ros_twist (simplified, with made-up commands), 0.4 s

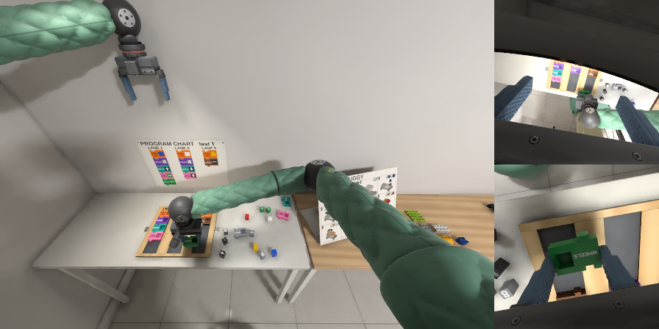R 491 242 72, -1 6 -100, -7 100 6, 57. L 756 352 575, 0 0 -100, 0 -100 0, 110. Camera 150 6 760, 77 0 -63, 0 -100 0

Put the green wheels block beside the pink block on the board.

right_twist: {linear: {x: 0.002, y: 0.287, z: -0.007}, angular: {x: 0.02, y: -0.01, z: -0.09}}
right_gripper: {position: 0.047}
left_twist: {linear: {x: 0.000, y: 0.000, z: 0.000}, angular: {x: 0.00, y: 0.00, z: 0.00}}
left_gripper: {position: 0.110}
